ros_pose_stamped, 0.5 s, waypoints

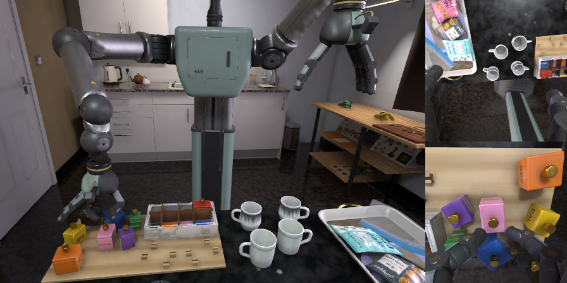R 570 -292 865, 2 -7 -100, 23 -97 7, 24, tips 0 -22 145, 23 102 129, 0 20 147, -23 103 129. L 567 291 1255, 0 0 -100, 0 -100 0, 126, tips 0 76 145, 23 -74 147, 0 -74 147, -23 -74 147. Base. Camera 1136 40 1322, -93 -3 -35, -4 100 2
right_pose: {position: {x: 0.5700, y: -0.2918, z: 0.8653}, orientation: {x: 0.992, y: 0.118, z: 0.006, w: 0.033}}
right_gripper: {position: 0.0238}
right_thumb: {thumb_x: 0.0000, thumb_y: -0.0216, thumb_z: 0.1445}
right_index: {index_x: 0.0230, index_y: 0.1024, index_z: 0.1291}
right_middle: {middle_x: 0.0000, middle_y: 0.0199, middle_z: 0.1467}
right_ring: {ring_x: -0.0230, ring_y: 0.1025, ring_z: 0.1293}
left_pose: {position: {x: 0.5672, y: 0.2912, z: 1.2552}, orientation: {x: 1.000, y: 0.000, z: -0.001, w: 0.000}}
left_gripper: {position: 0.1261}
left_thumb: {thumb_x: 0.0000, thumb_y: 0.0757, thumb_z: 0.1449}
left_index: {index_x: 0.0230, index_y: -0.0741, index_z: 0.1465}
left_middle: {middle_x: 0.0000, middle_y: -0.0741, middle_z: 0.1465}
left_ring: {ring_x: -0.0230, ring_y: -0.0741, ring_z: 0.1465}
base: {forward: 0.0000, left: 0.0000, turn_left: 0.000}

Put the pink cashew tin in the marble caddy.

right_pose: {position: {x: 0.5698, y: -0.2899, z: 0.8619}, orientation: {x: 0.992, y: 0.118, z: 0.006, w: 0.033}}
right_gripper: {position: 0.0237}
right_thumb: {thumb_x: 0.0000, thumb_y: -0.0211, thumb_z: 0.1438}
right_index: {index_x: 0.0230, index_y: 0.1025, index_z: 0.1290}
right_middle: {middle_x: 0.0000, middle_y: 0.0200, middle_z: 0.1467}
right_ring: {ring_x: -0.0230, ring_y: 0.1025, ring_z: 0.1295}
left_pose: {position: {x: 0.5672, y: 0.2912, z: 1.2552}, orientation: {x: 1.000, y: 0.000, z: -0.001, w: 0.001}}
base: {forward: -0.0001, left: -0.0001, turn_left: 0.000}
